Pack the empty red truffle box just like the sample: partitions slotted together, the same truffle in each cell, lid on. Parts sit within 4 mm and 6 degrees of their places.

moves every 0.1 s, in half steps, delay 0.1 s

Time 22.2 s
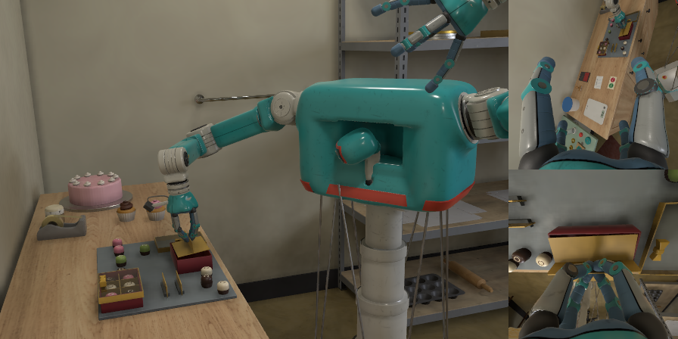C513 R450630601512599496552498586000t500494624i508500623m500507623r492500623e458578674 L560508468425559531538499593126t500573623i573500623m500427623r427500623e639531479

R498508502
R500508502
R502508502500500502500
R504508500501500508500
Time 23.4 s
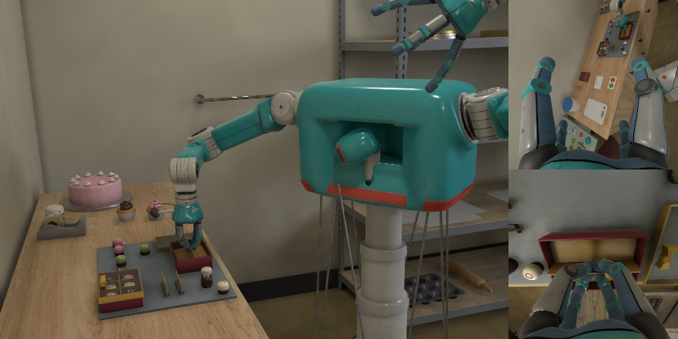C513 R451637601500600498552502585000t500494624i507500623m500507623r492500623e459581673 L560508468425559531538499593126t500573623i573500623m500427623r427500623e639531479

R502510500500500502500i488499493r512499493
R502510500500500502500i488499493r512499493
R502508502i488499493r512499493
R502506502500500502500i488499493r512499493
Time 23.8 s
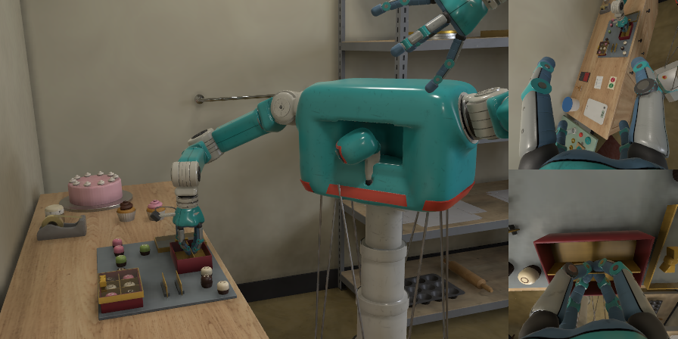C513 R451640601499600498552502585000t500494624i508500623m500507623r492500623e459582673 L560508468425559531538499593126t500573623i573500623m500427623r427500623e639531479

Ri488499493r512499493
Ri488499493r512499493
Ri488499493r512499493
Ri488499493r512499493
Rt500506496i493499496m500492496r507499496
Rt500501500i499500500m500499500r501500500
Rt500499500i501500500m500501500r499500500
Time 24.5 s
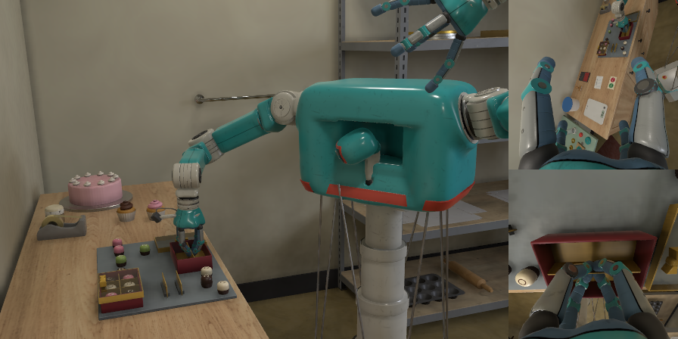C513 R451640601498600499552502585001t500493624i508500623m500508623r492500623e460583673 L560508468425559531538499593126t500573623i573500623m500427623r427500623e639531479

Rt500498500i503500500m500503500r497500500
Rt500497499i503500499m500504499r496500499
Rt500494499i505500499m500505499r495500499
Ri505500500r495500500
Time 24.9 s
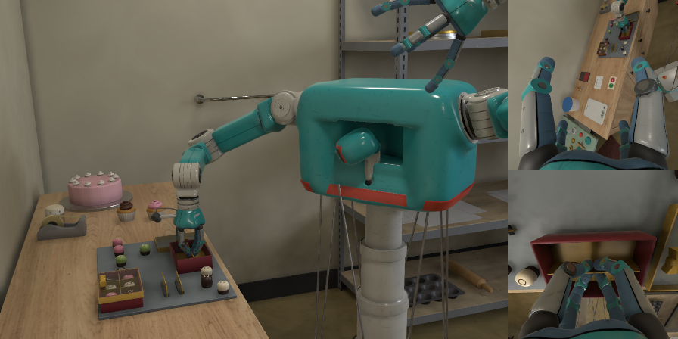C513 R451640601498600499552502585007t500490624i511500623m500511623r489500623e460583673 L560508468425559531538499593126t500573623i573500623m500427623r427500623e639531479

Rt500497500i502500501m500502500r499500501
R500494500
R500488500
R500478500t500498500i502500500m500503500r498500500
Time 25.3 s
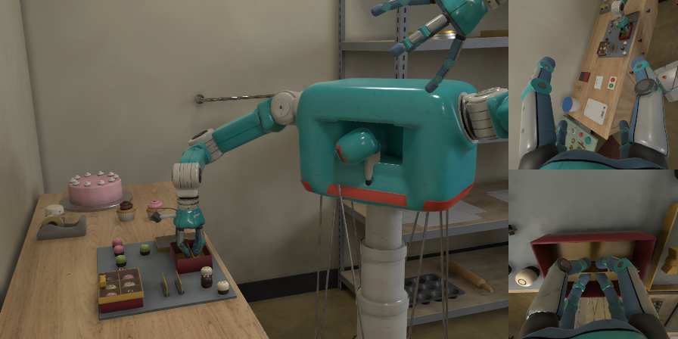C513 R451640601498600499552502585014t500486623i514500623m500513623r486500623e459582673 L560508468425559531538499593126t500573623i573500623m500427623r427500623e639531479

R500468500
R501460486t500498500
R501454460
R499460430502498498500
